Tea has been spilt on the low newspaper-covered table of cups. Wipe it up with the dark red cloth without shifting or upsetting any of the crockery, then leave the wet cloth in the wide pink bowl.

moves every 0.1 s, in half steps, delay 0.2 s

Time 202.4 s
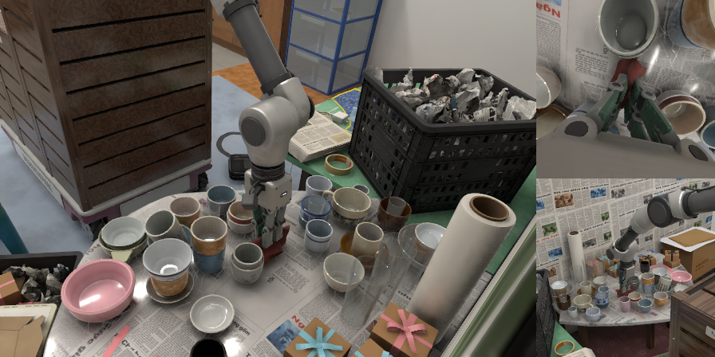C537 R512639397508599492430511570008

R472394480510500512500
R453416463509500508500
R442442455
R456470468
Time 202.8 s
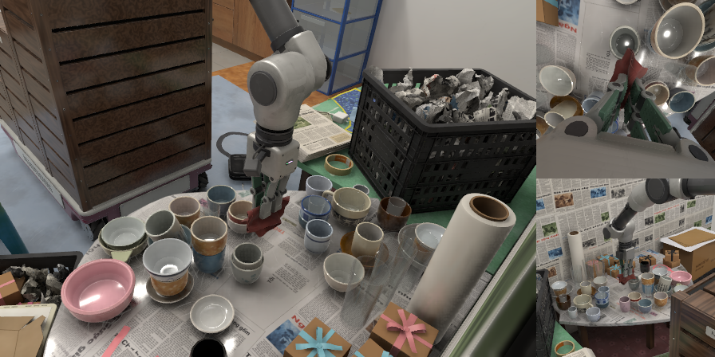C537 R507619393501600499429501571008

R484486488
R498496500500500502500
hold
hold
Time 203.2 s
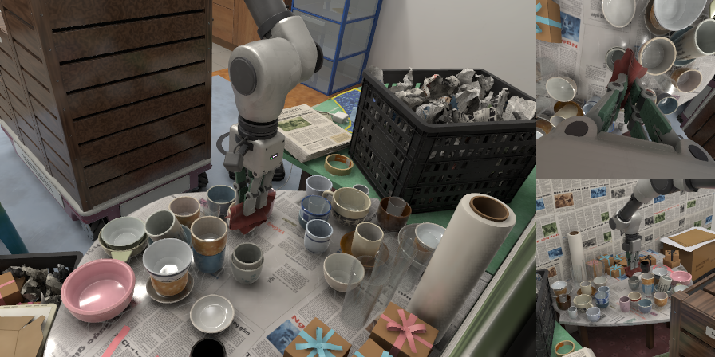C537 R501615388500600500429500571008

hold
R498496502
hold
R500496502
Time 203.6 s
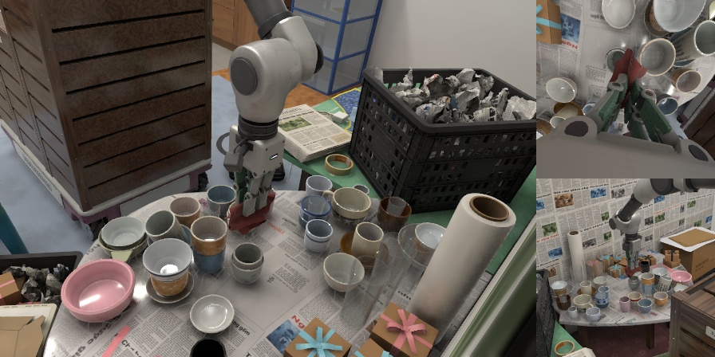C537 R501616388500600500429500571008

hold
hold
hold
hold
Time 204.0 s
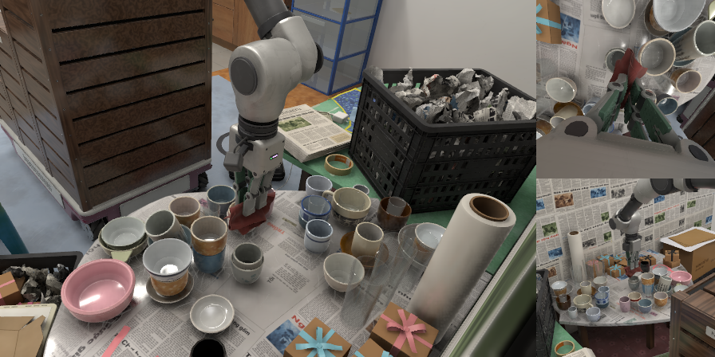C537 R501616388500600500429500571008

R477480493
R451466481
R429468470
R413482467
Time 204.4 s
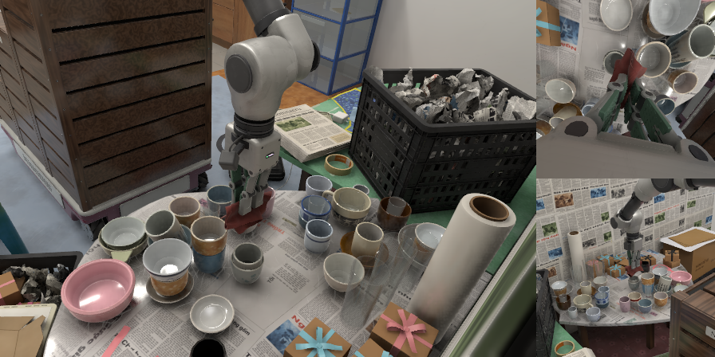C537 R496612386500600500429500571008

R406490464
R406494462
R406496464
R406496462
